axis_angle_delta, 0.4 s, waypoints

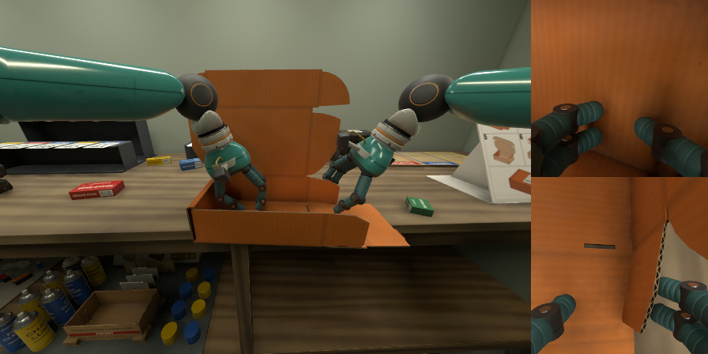R 562 -179 860, 24 43 -87, 97 -5 24, 60, tips 0 -44 146, 12 35 147, -12 32 147. L 548 20 845, 9 -34 -94, 3 94 -34, 24, tips 0 20 144, 12 -21 147, -12 -21 147. Base. Head -2 23. Camera 198 -3 1056, 92 -4 -38, -4 -100 0

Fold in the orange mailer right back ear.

right position: -4.8 3.9 1.0; rotation: 0.31 0.63 -0.72 14.6; gripper: 2.4; thumb: 0.0 2.0 -0.3; index: 0.0 -1.7 -0.3; middle: 0.0 -2.1 -0.4
left position: 0.1 -0.1 -1.5; rotation: -0.97 0.16 -0.19 0.6; gripper: 4.0; thumb: 0.0 1.6 0.4; index: 0.0 0.0 0.0; middle: 0.0 0.0 0.0
base: 0.0 0.0 0.0
